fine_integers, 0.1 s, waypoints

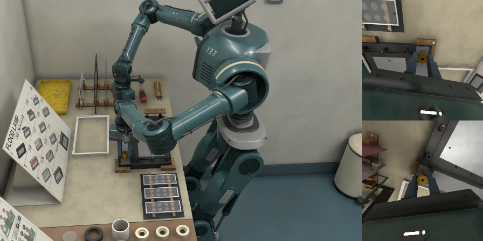R 422 -196 78, 0 0 -100, -59 81 0, 25. L 420 90 76, 1 0 -100, 98 -17 1, 25. Base. Camera 428 1299 1124, -14 -79 -59, -99 13 7
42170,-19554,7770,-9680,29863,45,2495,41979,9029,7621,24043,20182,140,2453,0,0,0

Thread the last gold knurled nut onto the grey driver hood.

42095,-19659,7595,-9542,29826,-39,1296,42008,9003,7709,23921,20305,25,1271,4,2,-3
